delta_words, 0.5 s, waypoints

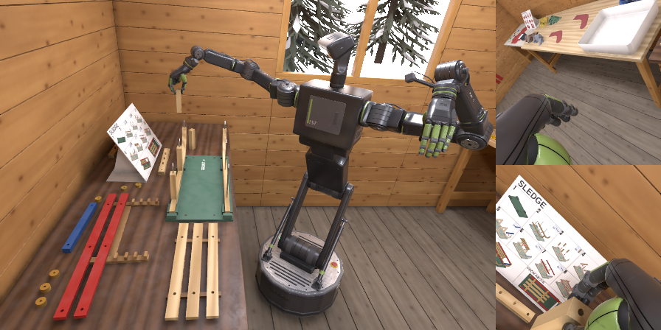R -338 457 1590, 0 100 1, -98 0 -22, 19, tips 15 29 125, 23 64 125, 7 63 126, -10 42 56, -22 41 51. L 548 342 814, 0 100 -1, 42 1 91, 96, tips 15 12 123, 21 -106 124, 4 -106 125, -13 -107 122, -28 -104 102. Base. Camera 831, 4 48 87, 100 -7 0

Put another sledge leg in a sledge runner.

R right 106 up 9 near 169 cw 2 close 14t500513497i499495499m500492497r499500501l501499501 L near 1 tipaway 0 B500500500
